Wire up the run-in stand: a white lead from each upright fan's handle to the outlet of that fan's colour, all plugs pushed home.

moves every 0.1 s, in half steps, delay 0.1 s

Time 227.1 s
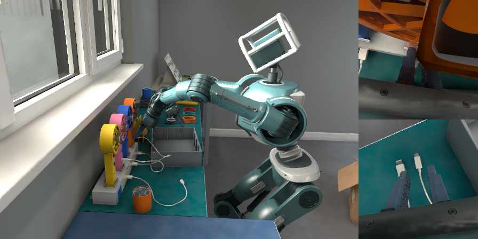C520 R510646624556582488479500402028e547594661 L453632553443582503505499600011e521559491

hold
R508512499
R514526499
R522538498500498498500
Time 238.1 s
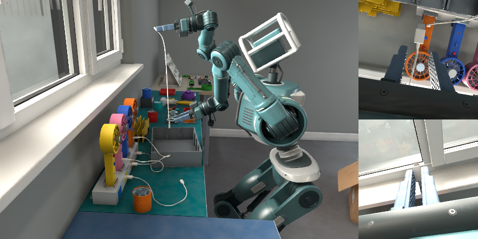C520 R477514559402517508508500600011e537540620 L499612557409541507492500400034e543532505

hold
hold
hold
hold
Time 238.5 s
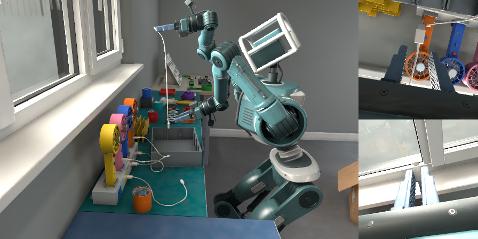C520 R477514559402517508508500600011e537540620 L499612557409541507492500400034e543532505

hold
hold
hold
hold
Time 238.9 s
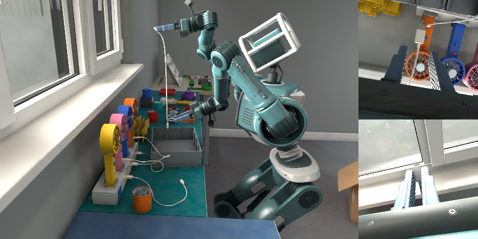C520 R477514559402517508508500600011e537540620 L499612557409541507492500400034e543532505

hold
hold
hold
hold
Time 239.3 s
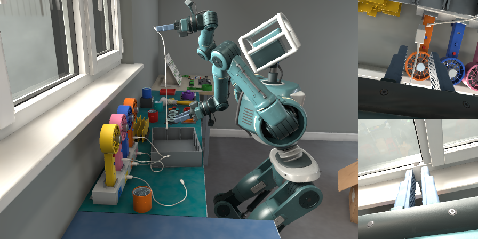C520 R477514559402517508508500600011e537540620 L499612557409541507492500400034e543532505

hold
hold
hold
hold
